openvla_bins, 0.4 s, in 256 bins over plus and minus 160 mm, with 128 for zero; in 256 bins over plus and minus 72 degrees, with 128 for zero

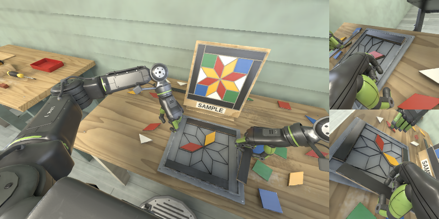R 297 160 451, -6 74 67, -85 -38 35, 12, tips 17 28 107, 17 65 108, 7 45 62, -10 43 56, -22 42 51. L 13 73 529, -10 74 67, -63 -56 53, 20, tips 17 -23 107, 17 -71 108, 6 -43 74, -10 -41 66, -21 -40 59. Base. Camera 476, 0 -68 -73

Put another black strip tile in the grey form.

97 140 125 127 117 116 0 128 128 128 128 128 128 128 128 128 128 128 128 128 128 128 129 81 173 129 91 88 53 128 128 128 128 128 128 128 128 128 128 128 128 128 128 128 128 128 128
